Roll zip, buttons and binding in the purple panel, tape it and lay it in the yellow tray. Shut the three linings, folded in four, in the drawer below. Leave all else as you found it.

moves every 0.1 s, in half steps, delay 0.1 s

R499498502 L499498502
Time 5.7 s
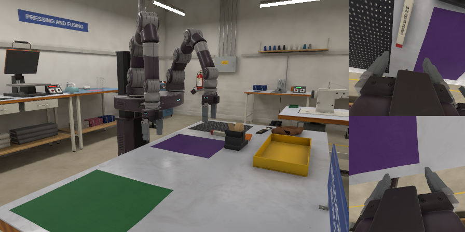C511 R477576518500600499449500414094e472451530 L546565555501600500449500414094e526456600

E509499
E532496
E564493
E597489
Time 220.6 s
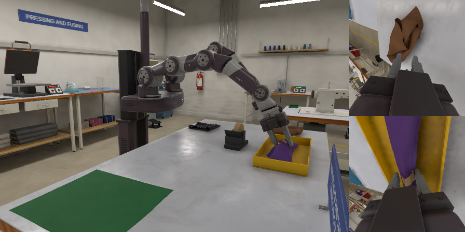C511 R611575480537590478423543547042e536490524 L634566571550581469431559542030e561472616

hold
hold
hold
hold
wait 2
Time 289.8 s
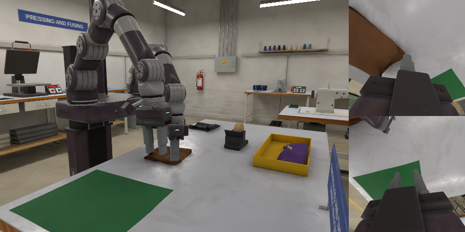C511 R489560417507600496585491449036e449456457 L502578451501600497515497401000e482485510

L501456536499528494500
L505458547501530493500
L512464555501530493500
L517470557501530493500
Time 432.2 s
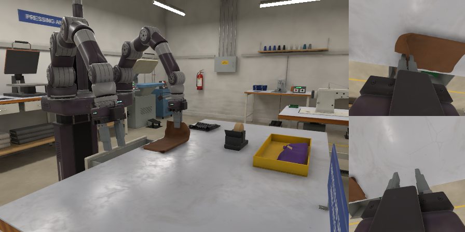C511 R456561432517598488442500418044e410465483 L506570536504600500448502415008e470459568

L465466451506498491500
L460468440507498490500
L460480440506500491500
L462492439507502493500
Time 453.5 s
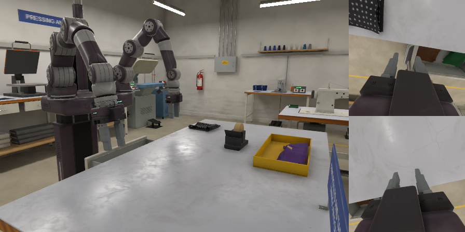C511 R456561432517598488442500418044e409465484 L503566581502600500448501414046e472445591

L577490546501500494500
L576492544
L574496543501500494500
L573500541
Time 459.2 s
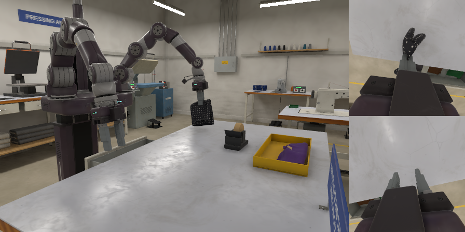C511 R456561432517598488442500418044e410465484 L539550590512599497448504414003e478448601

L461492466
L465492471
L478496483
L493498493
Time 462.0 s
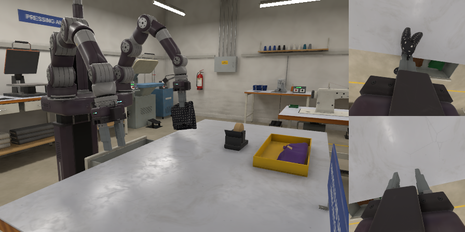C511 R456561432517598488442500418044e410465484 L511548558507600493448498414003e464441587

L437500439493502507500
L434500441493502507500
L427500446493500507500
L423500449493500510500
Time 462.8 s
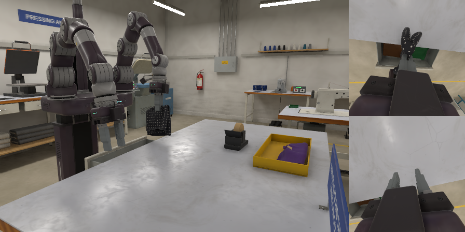C511 R456561432517598488442500418044e410465484 L480549534497599485449486415003e452439578

L424502468493502507500
L425506470493500507500
Re502504499 L428514470494500509500e484502474
L434520473493502507500
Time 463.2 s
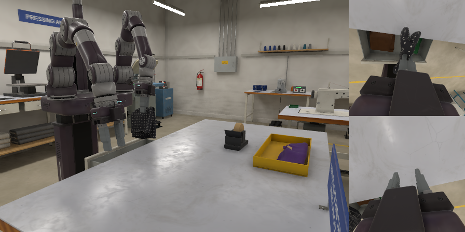C511 R455561432517598488442500418044e410465484 L463551526493598481449480416003e446439575

L443532479493500507500
L452544485493500507500
L464552491495500506500
L471556494495500506500
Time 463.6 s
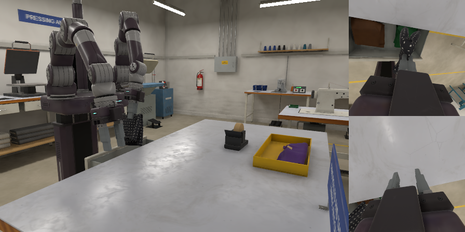C511 R455561432517598488442500418044e410466484 L451558521487597477450474417003e443442568

L480562492490500507500e511550470
Re502496496 L487566489487500506500e512530482
L495562489487500506500
L496556488489500505500
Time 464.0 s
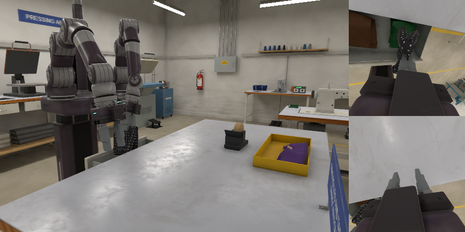C511 R455561432517598488442500418044e410465484 L446572519483595473451468419003e445453561

L497550492492500503500
L498542497494500502500
Re502500499 L500524500e500532507
L501508502e497514507
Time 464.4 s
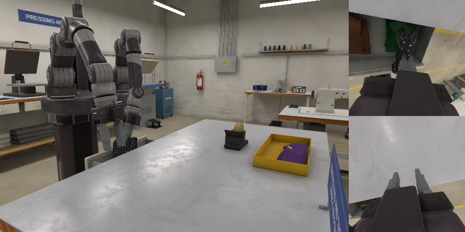C511 R455561432517598488442500418044e410465483 L445583517480592468452462421003e447464558

hold
hold
hold
hold
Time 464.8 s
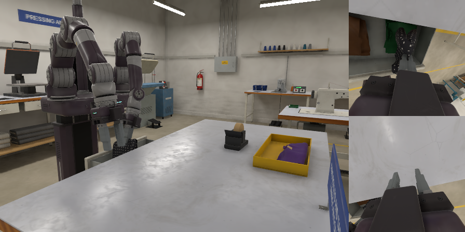C511 R455561432517598488442500418044e410465483 L445585517480592467452462421003e447466559

hold
L503514508
L507532517
L512538524
L515536528
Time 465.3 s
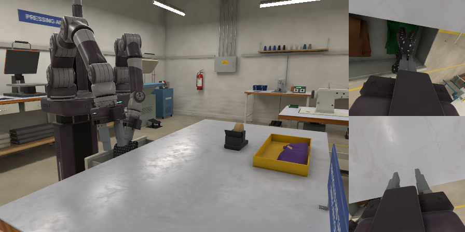C511 R455561432517598488442500418044e410465483 L446588519480592467452461421003e448469559

L518534532
L520536535503498498500
L521538539507498495500
L522538541507500495500
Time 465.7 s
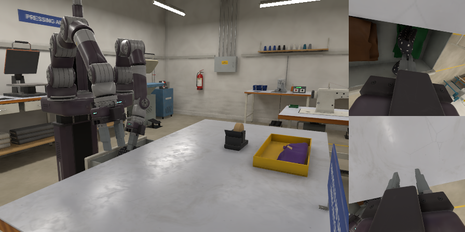C511 R455561432517598488442500418044e410465483 L450597525480593468452462421003e452476561

L523538540507500495500
L522536538508500494500
L513520525
L503506510
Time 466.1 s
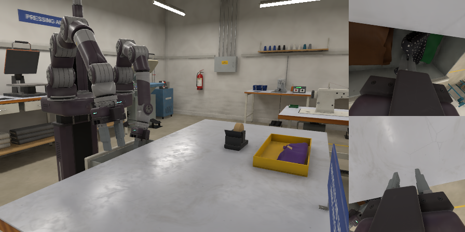C511 R456561432517598488442500418044e410465483 L455605533483595473451468419003e456483563

hold
hold
hold
hold
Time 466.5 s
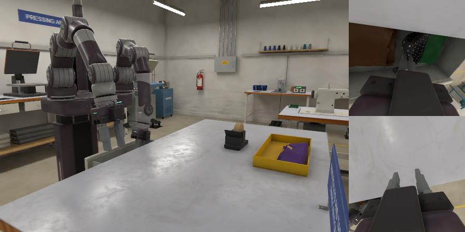C511 R455561432517598488442500418044e410465483 L455606534484595474451469419003e456483563

hold
L508512514503500498500
L515526528507500495500
L516528530507500495500
L513522525507500495511
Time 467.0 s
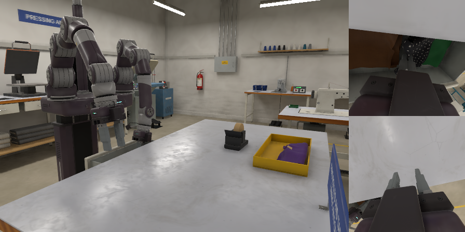C511 R455561432517598488442500418044e410465483 L457610538485596477450473418003e457485563

L509514516
L505506511502500499516
L503502510
L501502509
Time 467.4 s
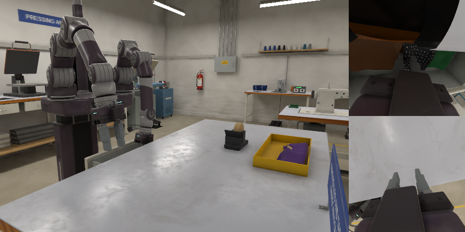C511 R455561432517598488442500418044e410465483 L459613541487597479450475417022e459488564

L506502513
L512504521
L514502527
L514498530
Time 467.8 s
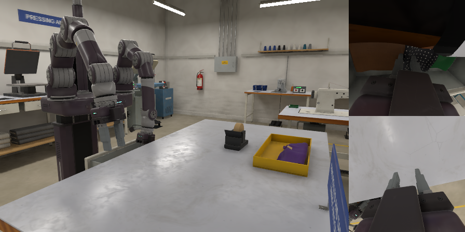C511 R455561432517598488442500418044e410465483 L461614544487597479450475417022e460489566

L513482525
L510464517
L504450509502500499500
L498444501503500498500
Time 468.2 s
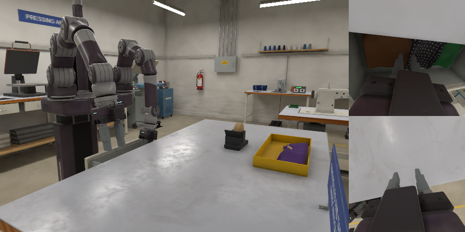C511 R456561432517598488442500418044e410465483 L464609549487597479450476417022e462485570

L494438495505500497500
L493434490505500497500
L490434485506500498500
L488436479
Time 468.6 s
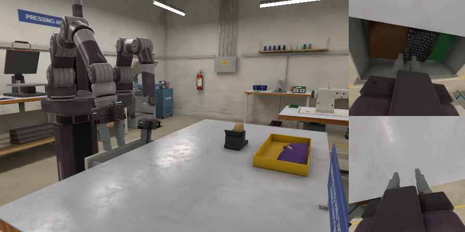C511 R455561432517598488442500418044e410465483 L463595547490598482449479416022e460472570

L485444476504500499500
L485452479
L489470488502500499500
hold
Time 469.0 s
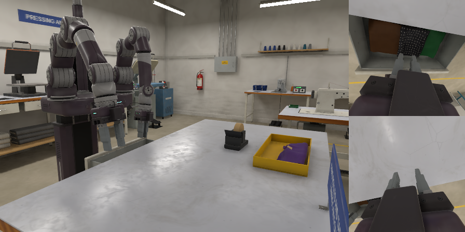C511 R456561432517598488442500418044e410465483 L461583542491598485449482416022e456460565

hold
hold
B499500500
B492497500
B478493501
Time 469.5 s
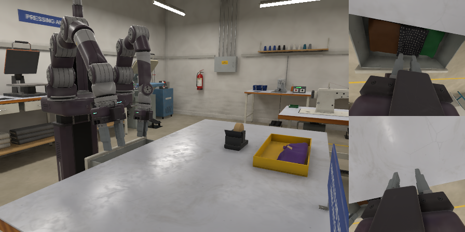C511 R455561432517598488442500418044e410465483 L460583542491598485449483416022e456458565

B463489502
B454485502
B450484501
B453485501
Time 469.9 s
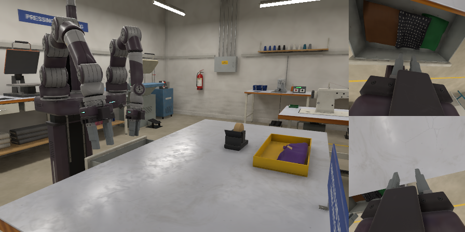C511 R442561437517598488443500418044e396464488 L446583547491598485449482416022e441458570

B461488501
B474492501
hold
hold
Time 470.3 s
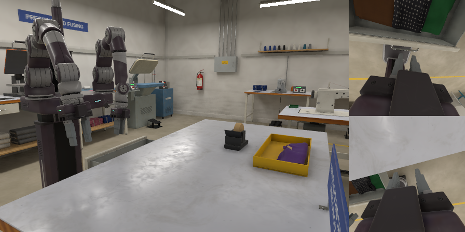C511 R424561443517598488443500418044e379465493 L428583552492599485450483415022e425459575

hold
hold
hold
hold
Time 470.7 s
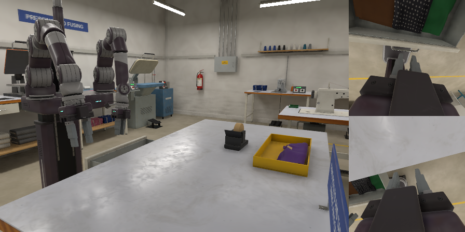C511 R426561443517598488443500418044e379465493 L430584552491598485450483415022e425458575

hold
hold
hold
L492510499501500494478
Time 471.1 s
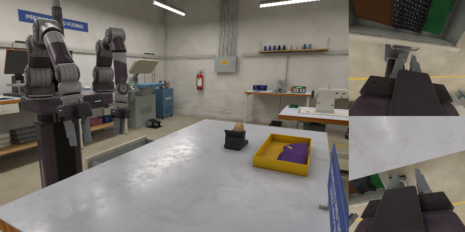C511 R425561443517598488443500418044e379465493 L429583552491598485450483415022e425458575

L483522497503500491500
L481528497502500489500
L481532497504498488500
L486536498502498486500
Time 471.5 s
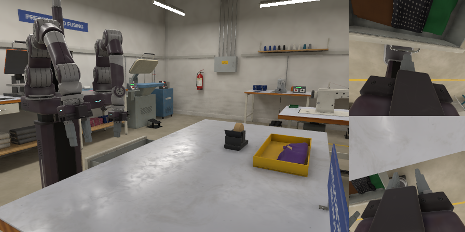C511 R425561443517598488443500418044e379465493 L427588551497599486449487415000e420462574

L493538497502500486500
L497538500502500486500
L500538500504498488500
L502536499504498488500
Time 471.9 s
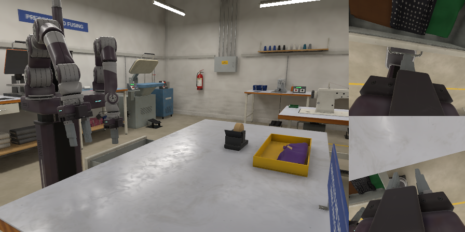C511 R425561443517598488443500418044e379465493 L425596550507599489449494414000e413471573

L503530500502500489500
L501516502
hold
hold
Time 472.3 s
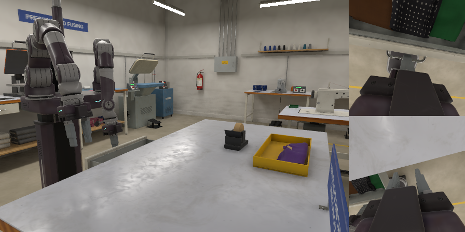C511 R425561443517598488443500418044e379465493 L425603550514599491449500414000e411478572

hold
L508500497498500497500
L518500490497500492500
L524500488496500491500
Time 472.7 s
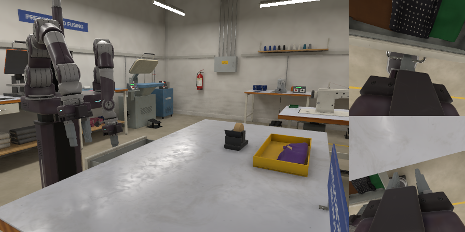C511 R425561443517598488443500418044e379465493 L426603549515598490449500414000e411479573

L527500486493500490500
R500498503 L537500479492500489500
L544500476492500486500
L546500475491500484500
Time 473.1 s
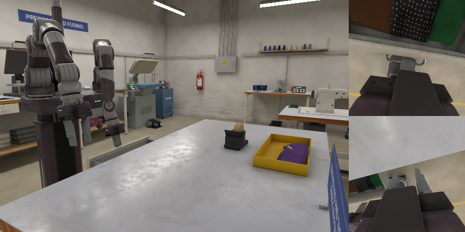C511 R425561443517598488443500418044e379465493 L431603546522597487449500414000e411481574

L548498474490500482500
L548498474489500484500
L549498473489498484500e508520501
L547498472490500482500
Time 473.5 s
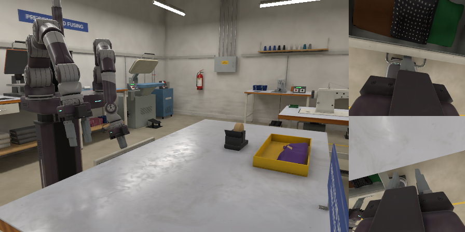C511 R425561443517598488443500418044e379465493 L441604541533592480449500414000e411486577

L548498471490500482500
L549498473490500482500e513520494
Re500498500 L549498473490500482500e514520488
L547498472490500485500e514520488
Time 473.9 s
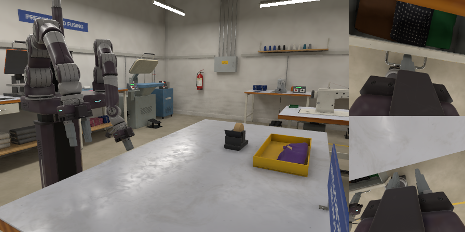C511 R425561443517598488443500418044e379465493 L450604535543586474449500414000e413491576

Re500500500 L545498474490500485500e514522488
Re500498500 L543498475491500484500e514522488
Re502496499 L542498476492500486500e515518487
L537496479
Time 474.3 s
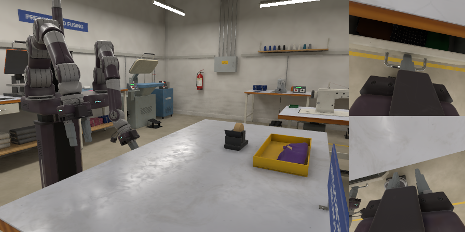C511 R425561443517598488443500418044e379464493 L460605530552579469449500414000e416495573

L533496482
L529496485
L522496487
L514496492
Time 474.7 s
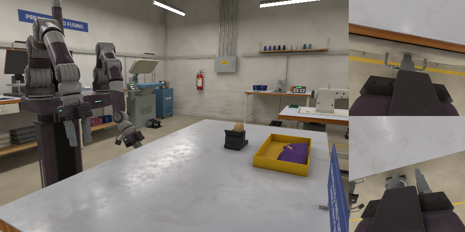C511 R425561443517598488443500418044e379464493 L466605526555577468449500414000e420498571

hold
hold
hold
L508496497
L514496492
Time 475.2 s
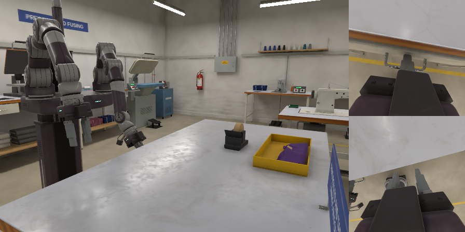C511 R425561443517598488443500418044e379464493 L468605525555577468449500414000e421498571

L518496490
L516496491
L513496494
L500500503500500500510
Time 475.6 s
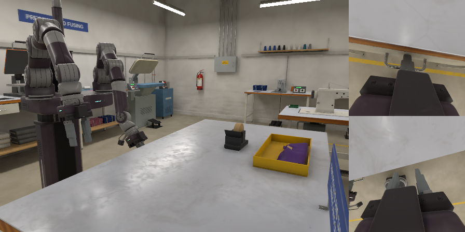C511 R425561443517598488443500418044e379464493 L470605524555577468449500414000e422498570

L500500503500500500505
hold
hold
hold
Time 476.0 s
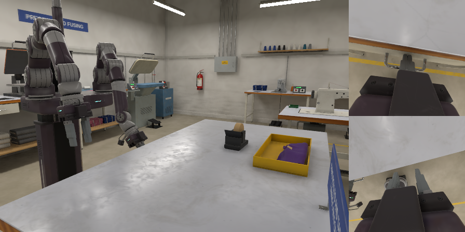C511 R425561443517598488443500418044e379464493 L470605524555577468449500414000e422498570

L480488517501500502500
L460476533503500505500
L454468546502500506500
L461464556502500506540
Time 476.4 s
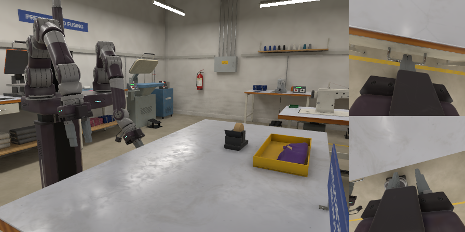C511 R425561443517598488443500418044e379464493 L465601528553579469449500414000e420494572

Re502504499 L476460568505500507540e496442532
L488460574505500507540
L495460574505500507528
L497462573505500507500
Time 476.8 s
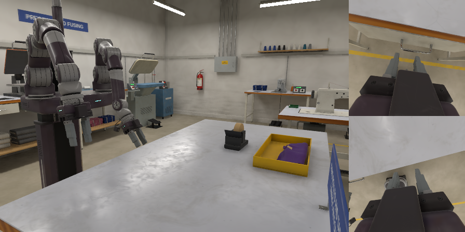C511 R425561443517598488443500418044e379464493 L461592541550581470449499414055e417482580

L499464569503500505500
L498470560503500505500
L497482538
hold
